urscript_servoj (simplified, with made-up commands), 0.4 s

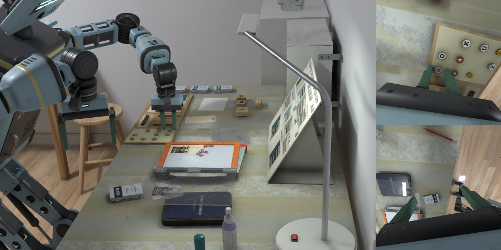R joints 141 66 -94 115 -76 102 -61, 437 -337 253, -2 -2 -100, -94 -35 2, 110. L joints 125 49 -116 104 88 -69 -35, 496 269 29, -1 1 -100, -100 -1 1, 30. Torso joints 372. Base. Camera 936 -1486 808, -19 90 -40, 98 17 -7
right: servoj([2.4600, 1.1478, -1.6488, 1.9986, -1.3224, 1.7729, -1.0600])
right: rq_move(0)
left: servoj([2.1805, 0.8493, -2.0196, 1.8181, 1.5429, -1.1998, -0.6054])
left: rq_move(187)
set_torso([0.372])
set_base([0.000, 0.000, 0.0000])

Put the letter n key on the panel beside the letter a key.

left: servoj([2.1663, 0.8464, -2.0219, 1.8117, 1.5323, -1.1878, -0.6040])
set_base([0.000, 0.000, 0.0001])
